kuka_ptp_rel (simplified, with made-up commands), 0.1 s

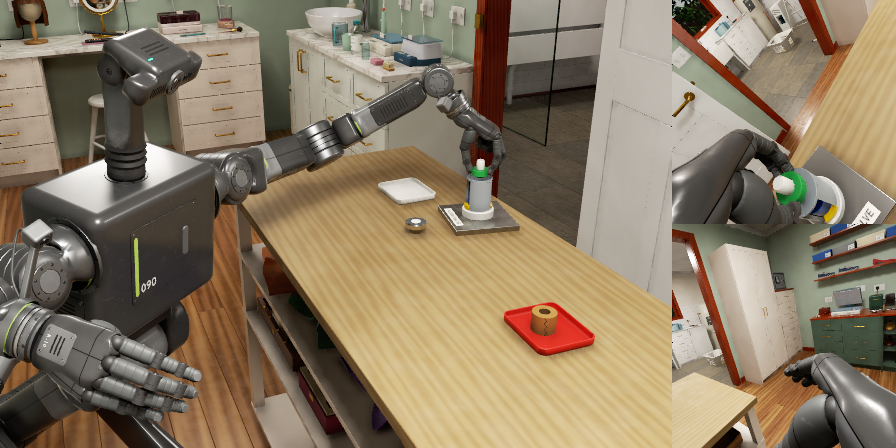R joints 18 52 43 142 -105 83 -111, 390 -302 227, 50 65 -58, 87 -42 28, 96, tips 15 -12 123, 21 106 124, 4 106 125, -13 107 122, -28 104 102. L joints 18 83 25 68 73 -82 -8, 405 718 131, 0 0 -100, -94 -34 0, 29, tips 14 -23 124, 23 -67 126, 7 -67 125, -10 -43 56, -22 -42 51. Torso joints 194. Base. Camera 888 -785 699, -46 79 -41, 87 49 -2

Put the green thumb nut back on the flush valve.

R: PTP_REL {A1 -0.04, A2 -0.06, A3 -0.01, A4 0.02, A5 -0.04, A6 0.00, A7 -0.03}
L: PTP_REL {A1 -2.98, A2 4.57, A3 -4.86, A4 -3.94, A5 11.48, A6 3.29, A7 -8.15}
L: GRIP(13.9)
L: SET_thumb({thumb_x -0.3, thumb_y 3.3, thumb_z 1.3})
L: SET_index({index_x 0.8, index_y -2.5, index_z 0.6})
L: SET_middle({middle_x 0.3, middle_y -0.9, middle_z 0.7})
